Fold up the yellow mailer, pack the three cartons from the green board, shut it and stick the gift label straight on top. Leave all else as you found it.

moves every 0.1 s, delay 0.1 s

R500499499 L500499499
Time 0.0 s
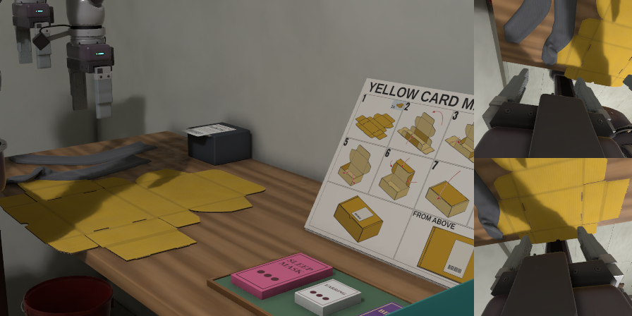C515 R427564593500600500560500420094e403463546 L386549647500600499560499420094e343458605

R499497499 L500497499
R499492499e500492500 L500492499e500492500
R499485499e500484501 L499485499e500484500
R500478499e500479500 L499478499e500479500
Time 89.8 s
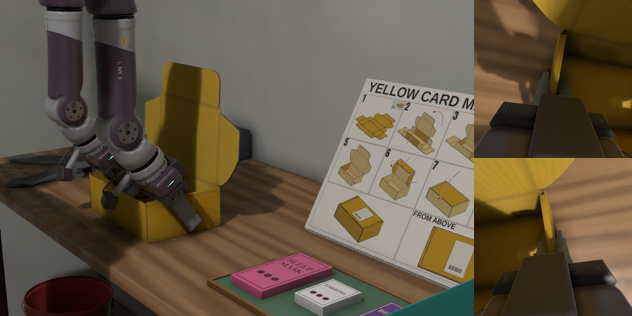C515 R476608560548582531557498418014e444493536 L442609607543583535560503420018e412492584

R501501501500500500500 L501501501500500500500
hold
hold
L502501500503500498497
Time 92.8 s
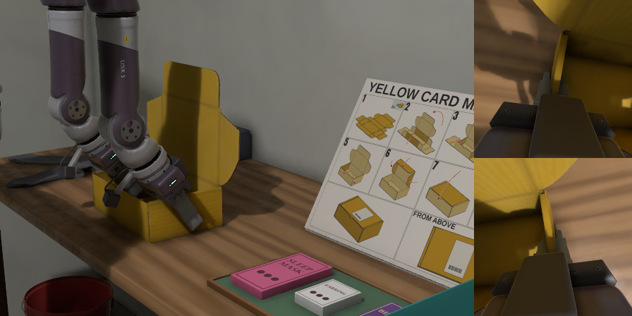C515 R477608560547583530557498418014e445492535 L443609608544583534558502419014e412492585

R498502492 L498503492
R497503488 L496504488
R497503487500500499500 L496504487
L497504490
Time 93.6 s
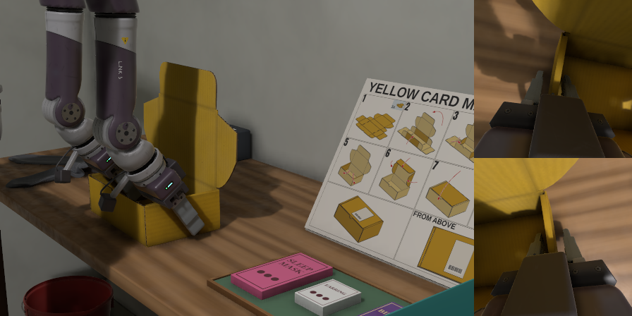C515 R476608556548582531557498418040e445492534 L442608604545582536559503419039e413492582

L498504497
hold
hold
hold
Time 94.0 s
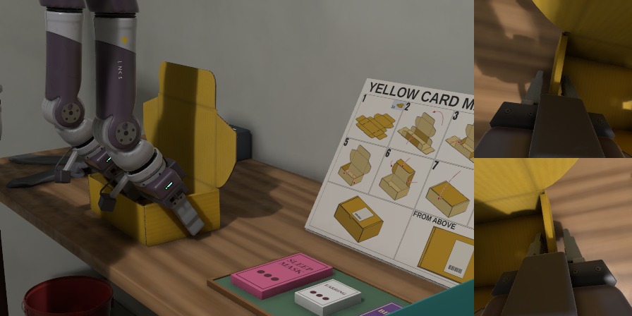C515 R476608556548582530557497418040e445492534 L442608604545582536559503419039e413492582

R497482498 L497484495501499499500
R495462497502500499500 L495463493501500498500
R496452495503499499500 L494452496501500497500
R497454490502499500508 L490455499500500498509
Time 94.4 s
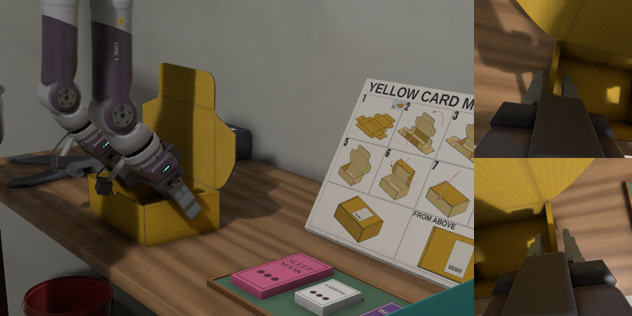C515 R475598555548582532557498418040e443484533 L441598603546581535559502419039e411485580

R504462480 L482463510
R511471469500500500511 L473472521500500500517
R516478460 L467478528
R516482458 L466482528
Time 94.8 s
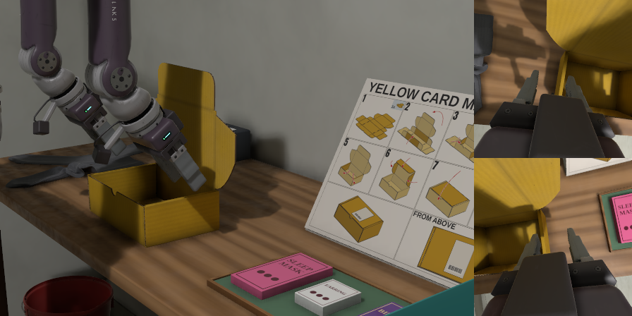C515 R477583545547582533558500419056e444469523 L432584608547581535558501419056e401469583

R510488472 L477489518
R503495489 L490496506
hold
R500499500500500500500
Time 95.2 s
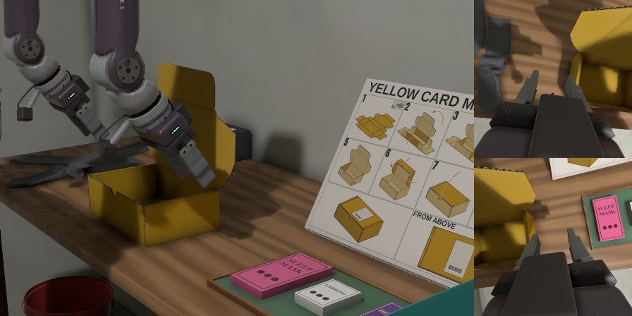C515 R481579536547581533558500419056e449464513 L424580614547581535558501419056e392464590

R500499499
hold
hold
hold
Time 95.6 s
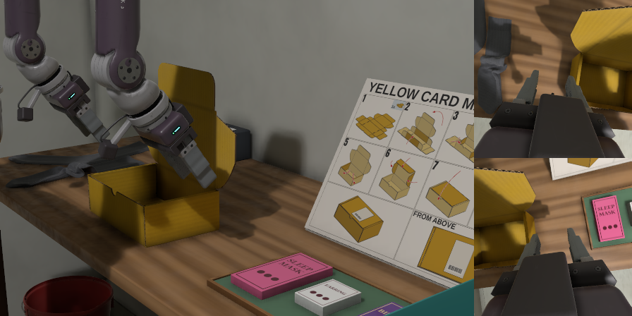C515 R481579536547582533558500419056e449464513 L424580615547581535559501419056e392464589

hold
R499499499 L499500500
hold
L499499500
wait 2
R501500499
R506504498498500501500
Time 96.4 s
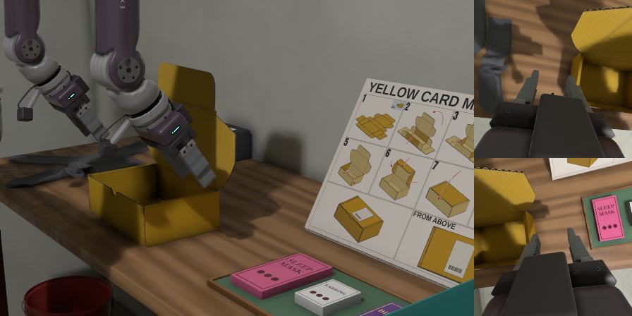C515 R481579535547582533558500419056e449463513 L424580615547581535559501419056e392465590

R514511495495500504500
R523519491492501508500
R530524486490501511500
R535525479489500513500
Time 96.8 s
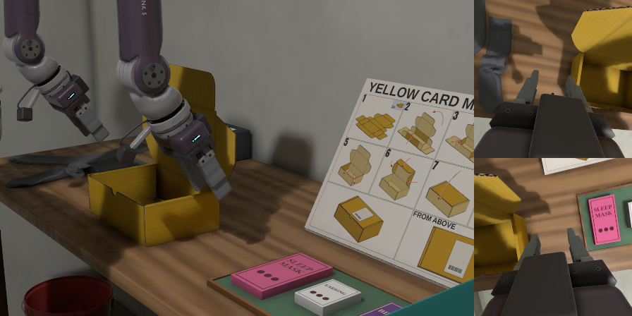C515 R489586533540588526558497418056e454466512 L424580615547581535559501419056e392465590

R538523472488500515500
R537520465488500516500
R533515461489499516500
R527510459492499515500
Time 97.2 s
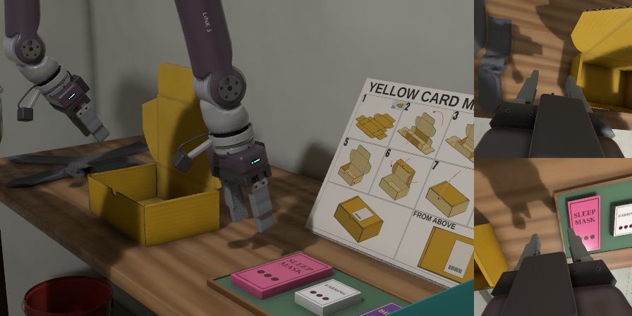C515 R505596521519598509559496419056e467475506 L424580615547581535559501419056e392464590

R520505462493500513500
R513502470495500509500
R507500481497500505500
R502499492498500502500
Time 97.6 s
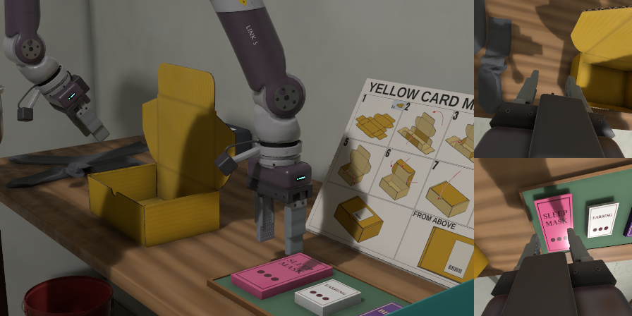C515 R513598507501600501560500420056e476482496 L424580615547581535559501419056e392464590

hold
R499499500
hold
R499500500500500500529
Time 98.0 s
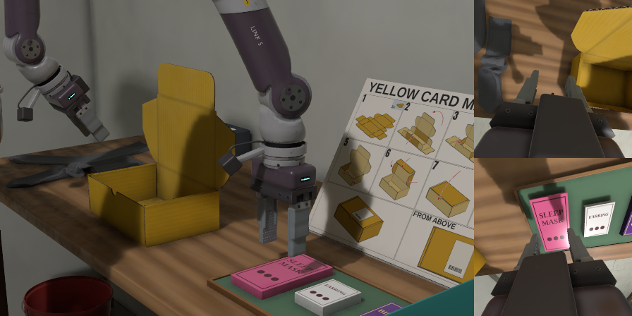C515 R514598506500600500560500420056e477483495 L424580615547581535559501419056e392465590

R500505500
R500512500500501500523
R500519500
R500523500
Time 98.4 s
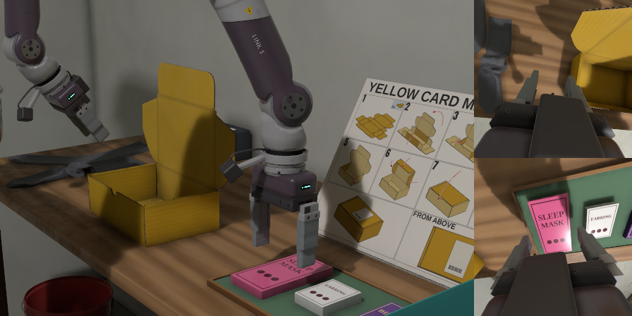C515 R514602506500600500559500420094e478486496 L424580615547581535559501419056e392465590

R499520499
R499513499
R499506500
R499502500
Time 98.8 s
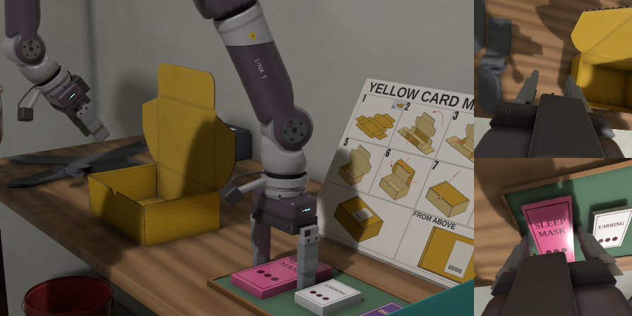C515 R514610506500600500559500420094e480493496 L424580615547581535559501419056e392464590

hold
hold
R499498500500500500470
hold
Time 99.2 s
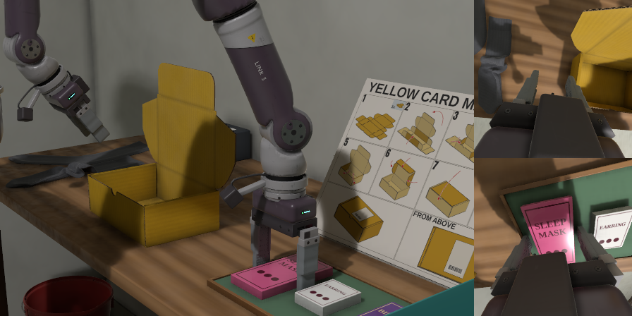C515 R514610506500600500559500420089e480494496 L424580615547581535559501419056e392465590

R499499500
hold
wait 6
R498478501
R496460503500499500500
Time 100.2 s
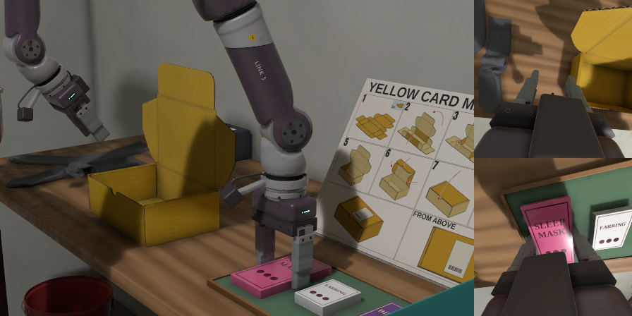C515 R514610506500600500559500420072e480494496 L424580615547581535559501419056e392465590

R488459509500493500500
R478468518500485500500
R468477527500477501500
R460485534500472501500
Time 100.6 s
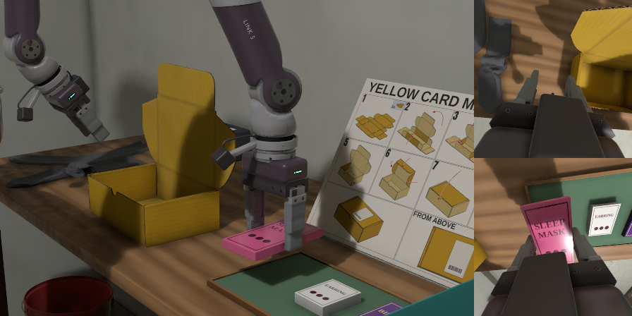C515 R509595510501600500568499426072e474479498 L424580615547581535559501419056e392465590

R457488537500470501500
R456488538500469501500
R456488538501469501500
R457490539501470501500
